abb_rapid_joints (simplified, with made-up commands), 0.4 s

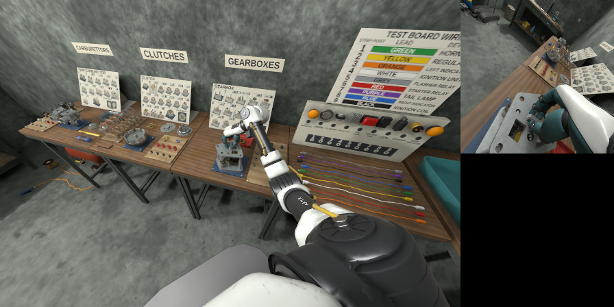R joints 34 26 83 55 -90 -44, 564 -315 151, 5 5 -100, 67 74 7, 5, tips 16 36 123, 24 57 126, 6 56 125, -10 43 56, -22 42 51. Torso joints 434. Base. Head -29 46. Camera 64 -44 688, 61 -33 -72, -48 -88 0
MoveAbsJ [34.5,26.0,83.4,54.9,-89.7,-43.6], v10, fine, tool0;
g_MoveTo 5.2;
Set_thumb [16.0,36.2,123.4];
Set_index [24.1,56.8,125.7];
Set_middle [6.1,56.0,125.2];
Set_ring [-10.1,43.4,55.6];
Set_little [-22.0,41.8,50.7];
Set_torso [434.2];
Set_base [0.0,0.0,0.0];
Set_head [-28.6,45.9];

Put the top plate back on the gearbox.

MoveAbsJ [33.9,25.9,82.6,55.1,-88.3,-44.9], v30, fine, tool0;
g_MoveTo 0.0;
Set_thumb [21.1,77.3,98.9];
Set_index [18.3,31.9,113.3];
Set_middle [4.5,34.3,112.1];
Set_ring [-10.2,43.7,55.4];
Set_little [-21.3,41.0,51.3];
Set_base [-0.1,0.1,0.0];
